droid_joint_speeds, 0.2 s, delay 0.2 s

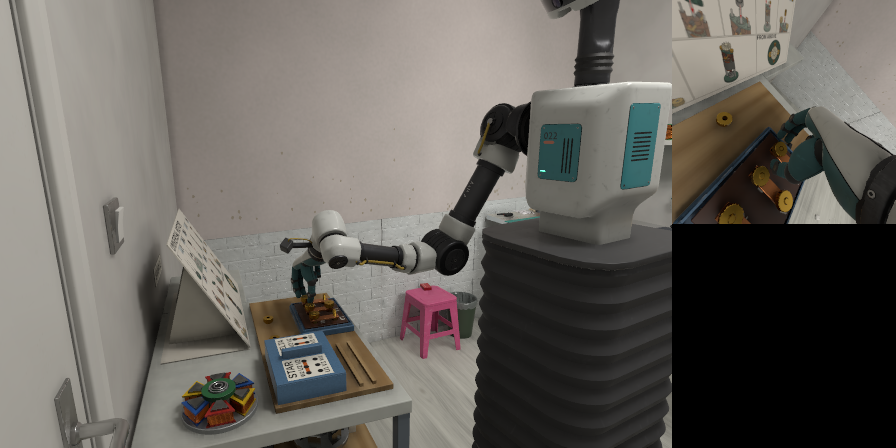R joints 18 11 87 -26 -98 76, 455 -409 64, 0 0 -100, 9 -100 0, 35, tips 15 22 124, 24 71 125, 6 73 125, -10 40 62, -22 40 55. Torso joints 442. Base. Camera 832 555 493, -43 -88 -23, -90 44 -3

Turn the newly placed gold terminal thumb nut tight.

[-0.49, 0.76, 0.46, 1.53, 0.84, -1.46, 0.64, 0.000, 0.000, 0.000, 0.000, 0.000, 0.000, 0.000, 0.000, 0.000, 0.000, 0.000, 0.006, 0.000, 0.000, 0.000, 0.000, 0.000, 0.000, 0.00]
